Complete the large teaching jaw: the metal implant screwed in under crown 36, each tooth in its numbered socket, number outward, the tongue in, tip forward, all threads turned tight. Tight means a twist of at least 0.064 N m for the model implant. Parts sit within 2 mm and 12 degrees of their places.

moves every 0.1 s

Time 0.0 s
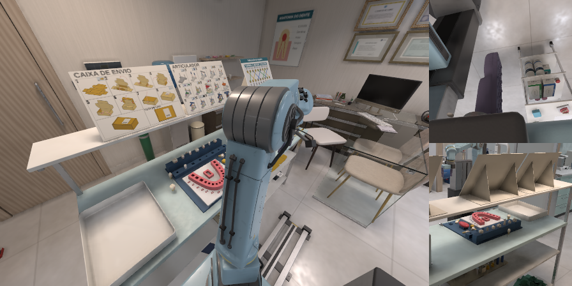C534 R566590368499600500573501568072e516524305

hold
B500497500
B500490500
B500479500
B500469500
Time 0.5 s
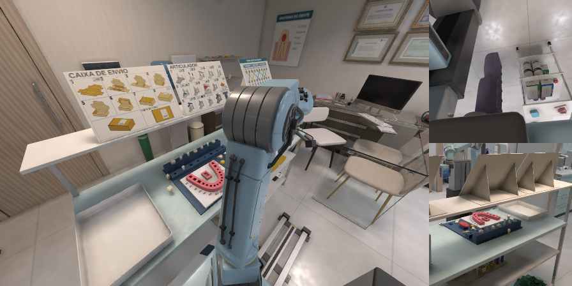C534 R566590368500600500573500568072e515524304

B500460500
B499452500
B499446500
B500441500
B500438500
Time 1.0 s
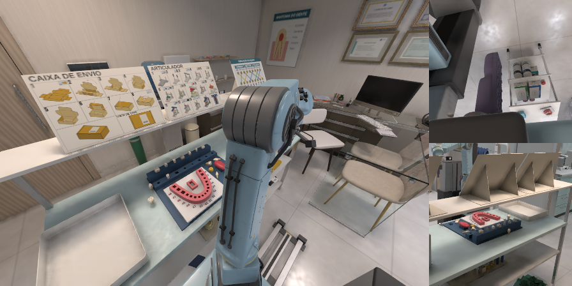C534 R566590368499600500573500568072e514524303

B500435499
B499434499
B499437500
B500440500
B500447500
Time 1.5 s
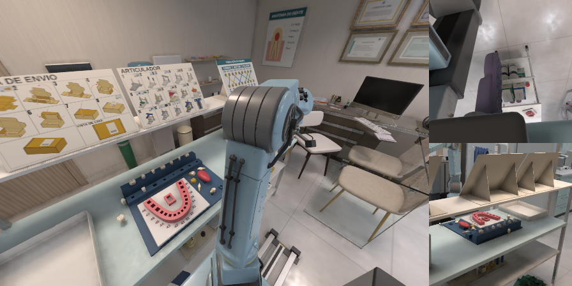C534 R566590368499600500573501568072e516524305

B500452500
B500459500
B500468500
B500478500
B499488500
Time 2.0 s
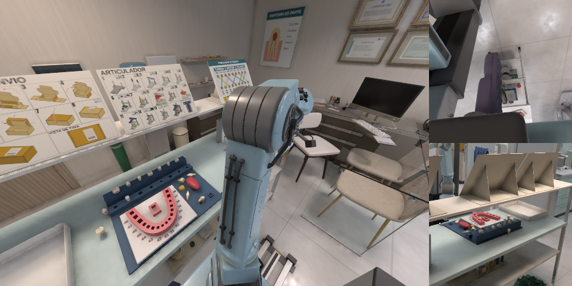C534 R566590368499600500573501568072e515524305

hold
hold
hold
hold
hold
hold
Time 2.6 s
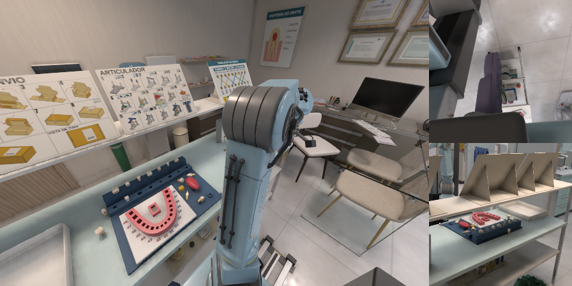C534 R566590368499600500573500568072e516524305

R497504501501505501500
R494509502502511503497
R490515503503518505500
R486520504503525507495
R482524505503530509500
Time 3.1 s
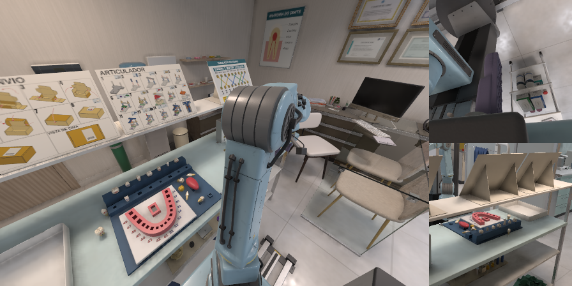C534 R563595369494600504586503551067e515524306

R481526506502533510497
R481527506502535511500
R481527506501534511497
R481527506500533512500
R481527506499533514497
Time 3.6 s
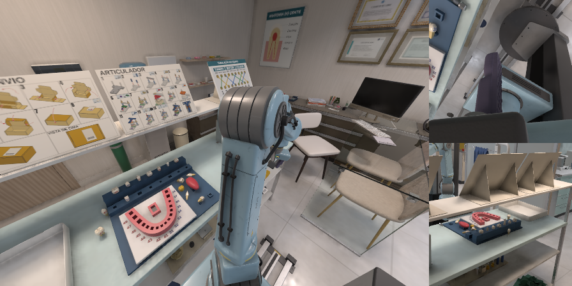C534 R552610372480597515597522491060e514525310

R481526505497533515500
R481526505496532515497
R480528506496532515500
R481527506495531516500
R481526505494531518500e494511526
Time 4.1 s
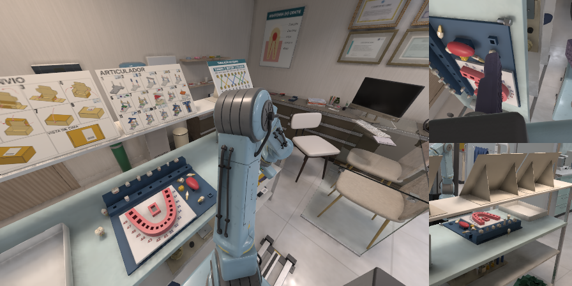C534 R540626376464589527559544432054e512529320

R481526506493530518495e494512528
R481527506492529518500
R481527505491529520497
R481527505490528520500
R482526505489527520497
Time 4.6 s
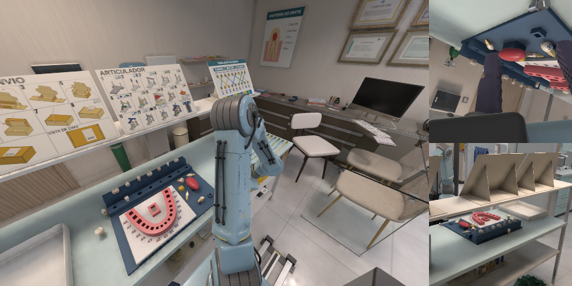C534 R530641379451579537496540408046e510537336

R481526505489526521500
R481527505488526522497
R481526505487524523500
R481526505486523523500
R483524505487521522500
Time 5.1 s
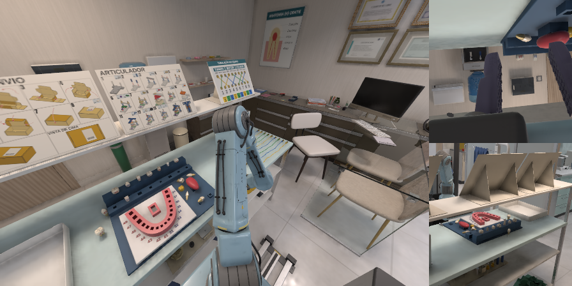C534 R519655382440566545443504418040e511550353

R485521504488517519497
R490515503491512514500
R493510502494508510500
R496505501497504506500
hold
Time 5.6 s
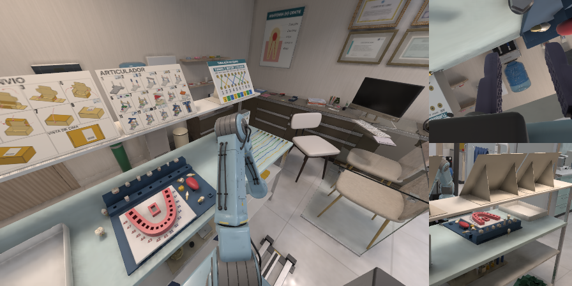C534 R514663383435558549429476434037e513560361

hold
hold
hold
R500500499500501500500
R500500499499503501500
hold
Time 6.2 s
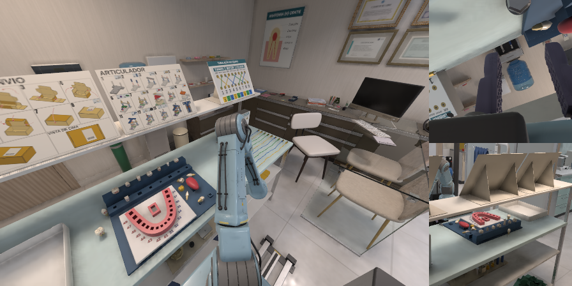C534 R514663383435558550428474436037e513559361

hold
R500502497500500500496
R500504494500500501488
R499507491
R498510489499500501492
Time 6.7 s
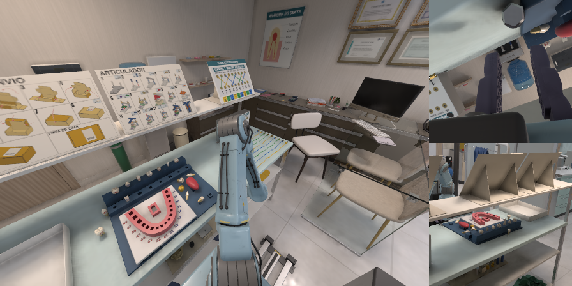C534 R514665380435557550428474436023e515561362

R497512489
R498513492
R498512494
R498510497500499501495
R498505498
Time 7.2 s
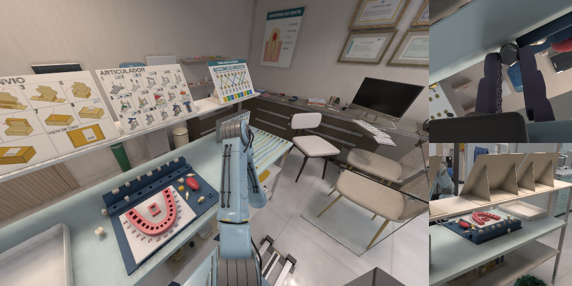C534 R512671377434556549429472436016e518567366

R498502499
hold
hold
R499501500499500500484
hold
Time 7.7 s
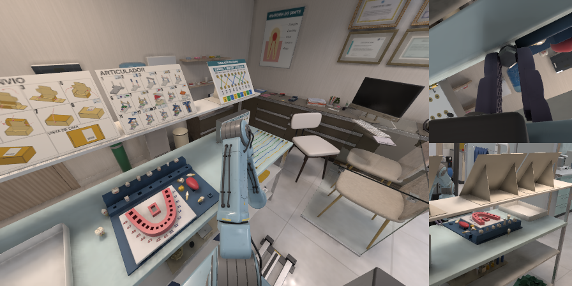C534 R512671376434557549428472436014e518567366

hold
hold
hold
hold
R498493500500500499500
R495485499499499497500
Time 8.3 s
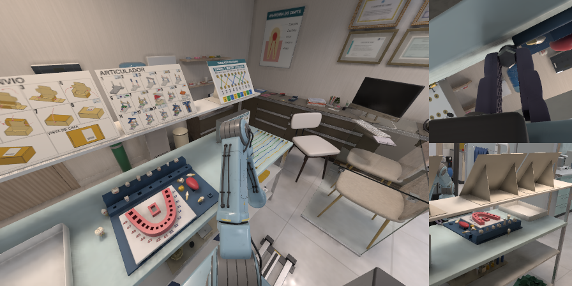C534 R512670376434557549428472436014e517566365

R486481497497499492500e468470478
R478481496495498488500
R473484495493497486500e448465464
R472488495492497485500e454468460
R471491495493497484500e457472458
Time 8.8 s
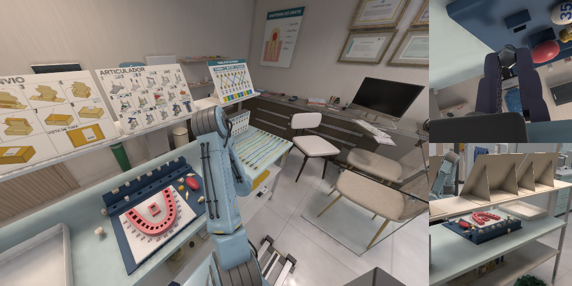C534 R499661374448576538426483434014e495549349

R470492494492497483500e458477457
R470493494491497484500
R469493494491496484500
R470493494492496484500
R471493494492496485500e468495465
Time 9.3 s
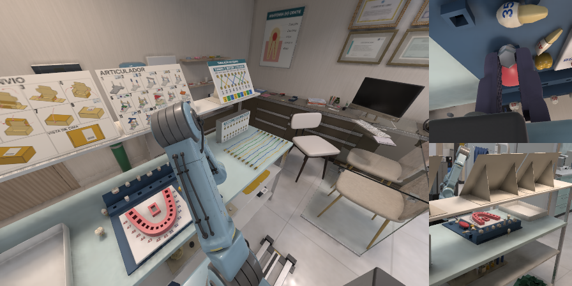C534 R482657370472594521428494431014e476539327

R472493494492496486500e463502469
R473494495492496486500e464506472
R472493495491496486500
R470493494490496485500
R469492493489496484500
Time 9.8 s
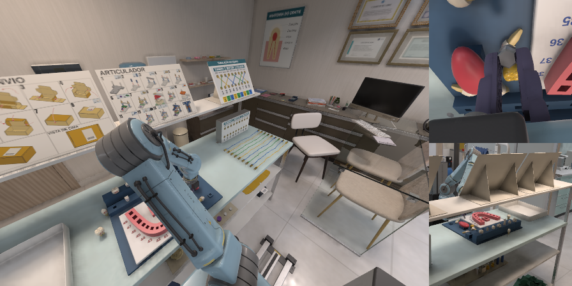C534 R467653367497600503434501425014e455543311

R465491492488495483500
R458489490485494480500
R455491489483494478500e466531491
R458496490483494480500e474530503
R468502493486496485500
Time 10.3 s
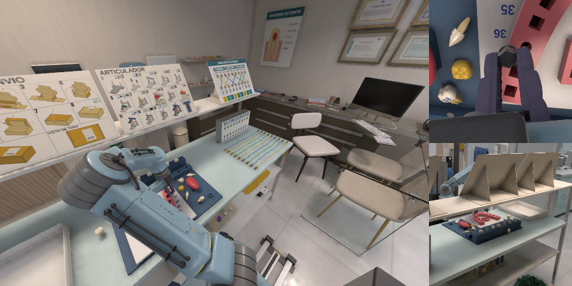C534 R445649362534591478444501417014e436558303

R480510496491498491500
R492511498495499496500
R497506499
hold
hold
hold
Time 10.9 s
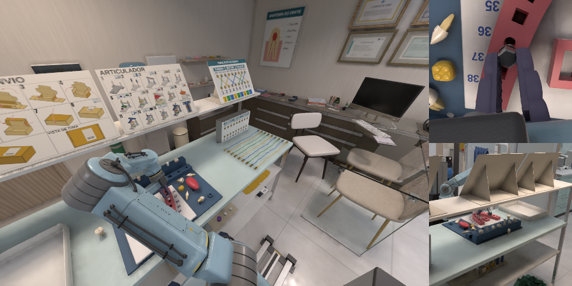C534 R441652361540588473445499417014e431565306

R502500498
R504500496499499501500
hold
hold
R500500500
hold
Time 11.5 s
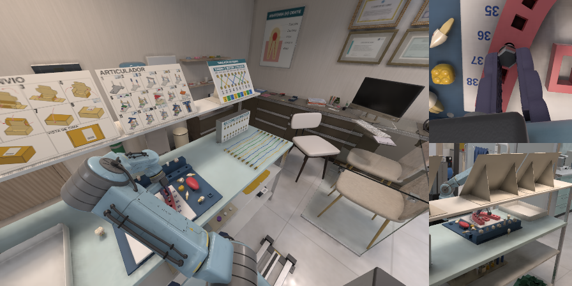C534 R442652360539588472445498416014e432564306

hold
R500501500
R500502500
R500504500
R500505500
R500506500
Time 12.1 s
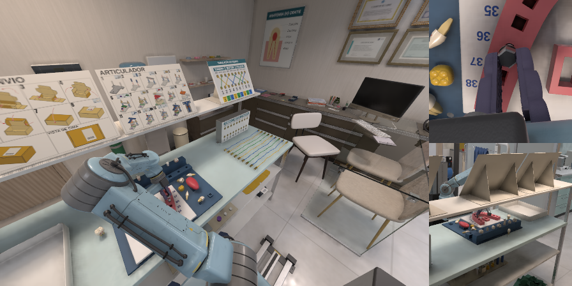C534 R442653360539588472445498416014e431565306

R500506500
R500505500
R500505500
R500506500
R500506500
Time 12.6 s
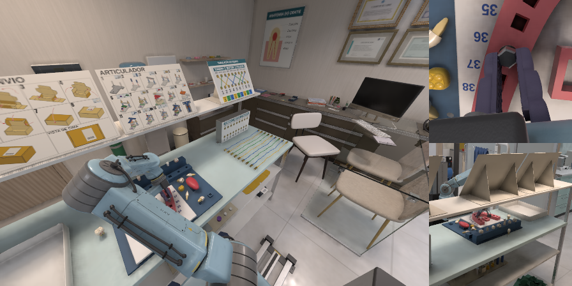C534 R442656360539588472445498416014e430567307

R500504500
R500502500
R500501500
hold
hold
R500500500
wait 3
R500500500500500500513
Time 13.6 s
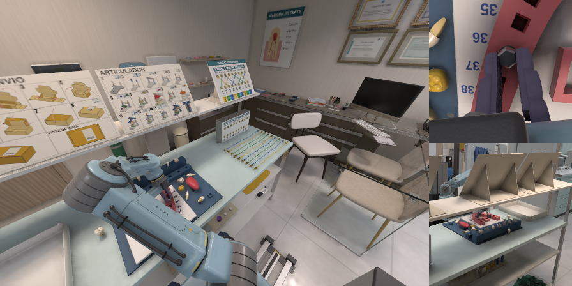C534 R442657360539588472445498416014e430567307

hold
hold
hold
R500500501500499502500
R501501503502495506500
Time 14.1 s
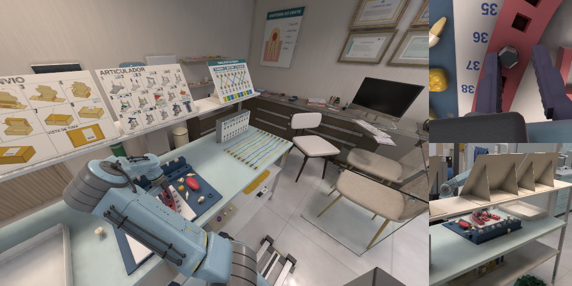C534 R442658360538588473446498416027e430567307

R502501504504489513500
R500501503506482521500
R498501502508475525500
R497500501509465524500
R496500500507458519500
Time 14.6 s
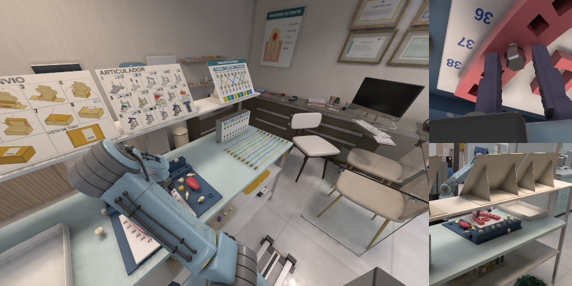C534 R442658361509599494487495401027e444551307

R495499500504454510500
R494500500501450504500
R495500498500450501500
R496500498500450500500
R496500496499451499500
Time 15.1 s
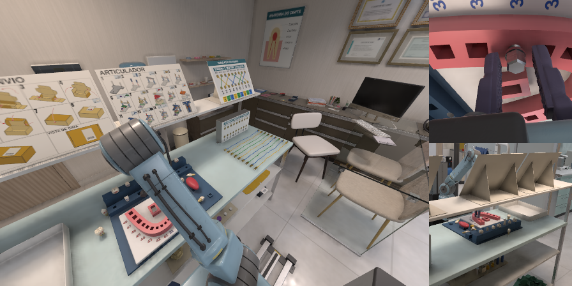C534 R439658361500600500571500429027e456543313

R496500495499450499500
R498500495499450500500
R499500495499450500500
R500500495500450500500
R501501494500450500500
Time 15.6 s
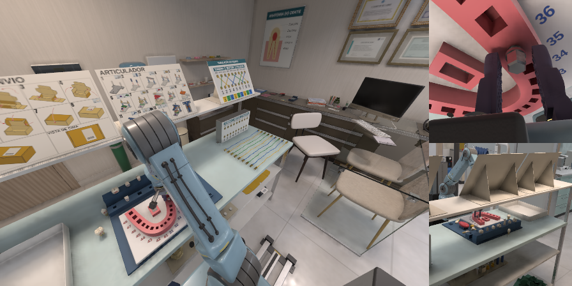C534 R438658358500600500598500517027e464541319

R502500494500450500500
R502500496500451500500
R504500496499451499500
R505500496499451499500
R505500497500450500500
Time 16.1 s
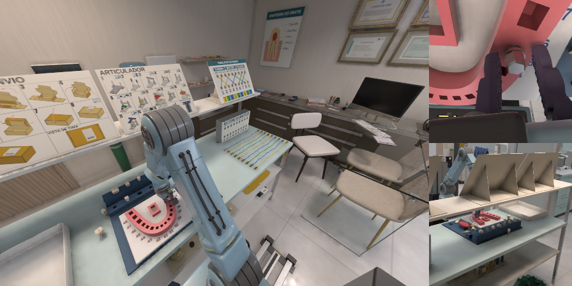C534 R440658356501600500542500591027e472539324

R505500498500451500500
R505500500499451500500
R505500501499451500500
R506501502499451500500
R505501502499451500500
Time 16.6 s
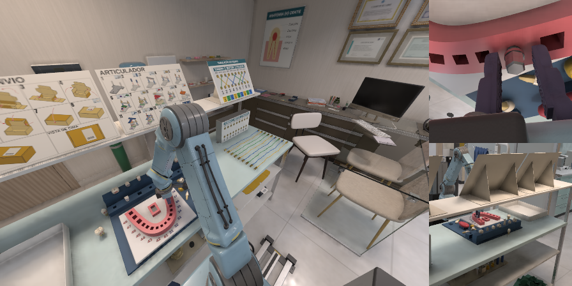C534 R442658356501600500451501587027e480540331

R504500503500450500500
R503500504500452501500
R503500504499458501500
R502500504499465500500
R501500503500474500500
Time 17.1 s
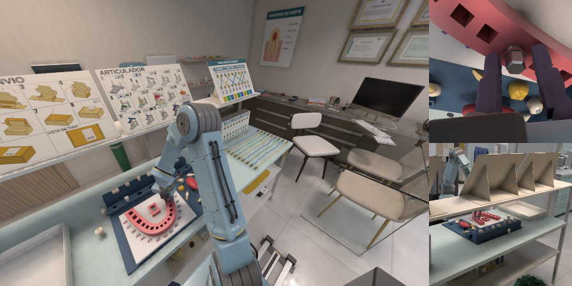C534 R444658358501600500402501521027e488541338

R500500502500484500500
R500500500500493500500
hold
hold
hold
R498499501500500500473
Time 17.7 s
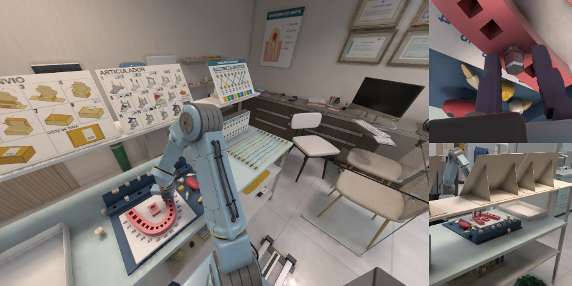C534 R444658358500600500400500506027e489542339

R496498501500502500500
R497499500500512501500
R498500499500525501500
R499500498500540500500
R499500498500551500500
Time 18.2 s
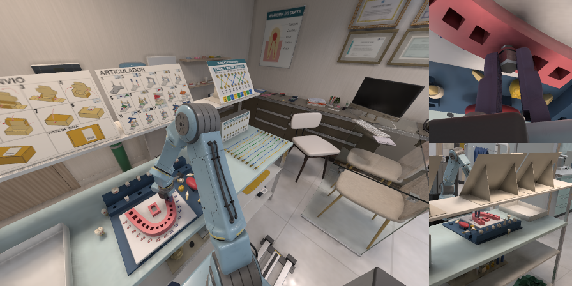C534 R443658358500600500409500542014e486541336

R498500498500555500500
R498500498500557500500
R497500499500557500500
R497500499500556500500
R497500500500556500500
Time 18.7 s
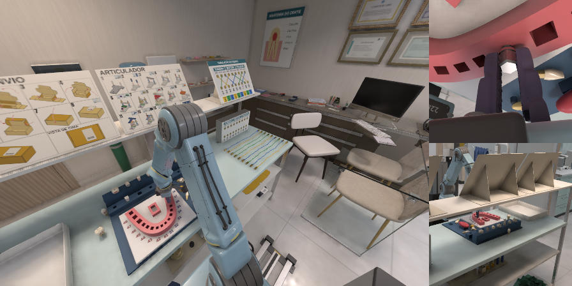C534 R441658357500600500492500600014e478539329

R497500501500557500500
R497500501500557500500
R498500502500557500500
R498499502500557500500
R499499503500556500500
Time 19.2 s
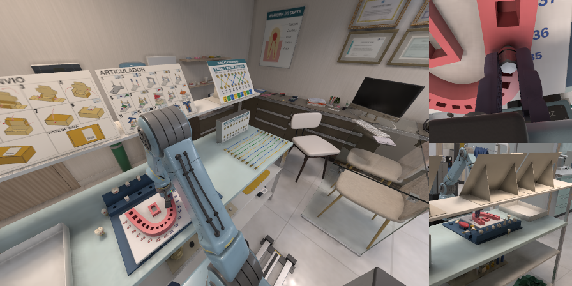C534 R440658357500600500585500553014e469540322

R499499503500556500500
R500499503500557500500
R500499503500556500500
R501499503501556500500
R502499503501556500500
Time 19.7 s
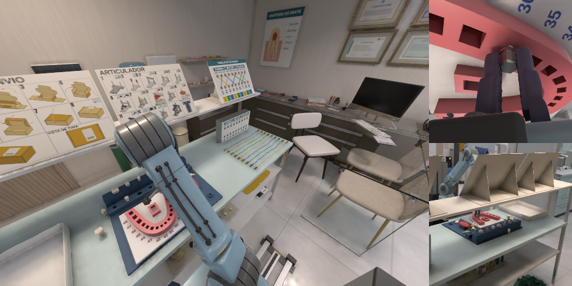C534 R440658359500600500587500450014e460542315

R502499503500557501500
R503499502501556501500
R503499502501556500500
R503498501500557500500
R503498501501554501500
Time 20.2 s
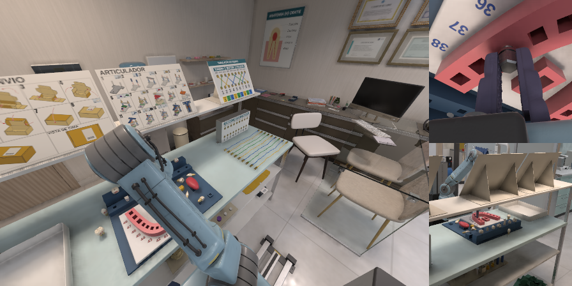C534 R442658360500600499497499400014e450546308

R502498500501544501500
R502498500501531500500
R501498500501517500500
hold
hold
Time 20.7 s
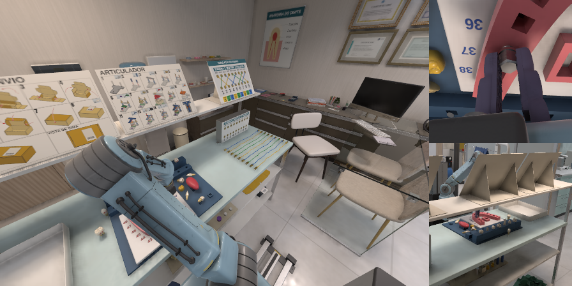C534 R442658360500600500448500414014e445549303

R500498501500500500513
hold
hold
hold
R500501500500498500500
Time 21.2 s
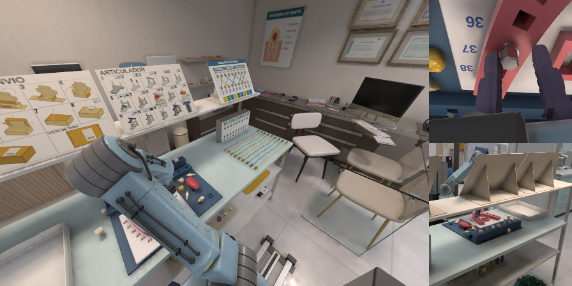C534 R442658360500600500448500414027e445549303

R501500502500488500500
R500500505500475500500
R498500504500460500500
R495501502500449499500
R494500500500443499500
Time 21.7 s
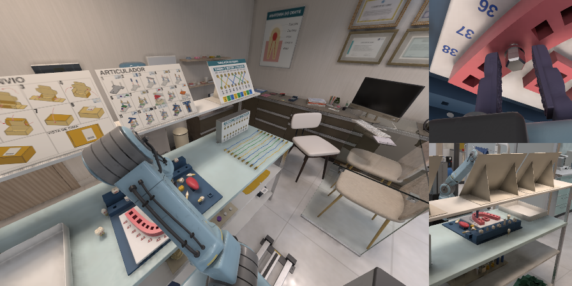C534 R441658362500600500504500400027e451546309

R494500498499443500500
R495500497499443500500
R495500496500444499500
R496500494500444499500
R498500494500443500500
